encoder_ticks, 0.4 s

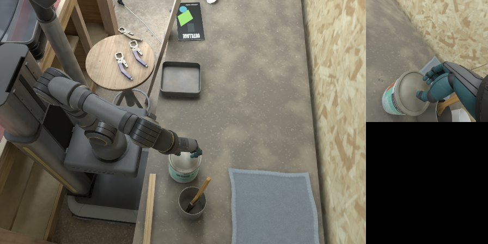R joints 5 -25 -20 112 14 62 -39, 361 -100 157, 0 0 -100, 98 17 0, 28, tips 12 19 104, 18 60 105, 3 59 105. Torso joints 329. Camera 365 -435 1015, -2 46 -89, 99 11 3
2105,1763,1822,3318,2206,2753,1609,28,12,19,104,18,60,105,3,59,105,329

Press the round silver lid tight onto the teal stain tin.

2104,1759,1816,3359,2209,2719,1594,28,12,18,104,18,60,105,3,59,105,329
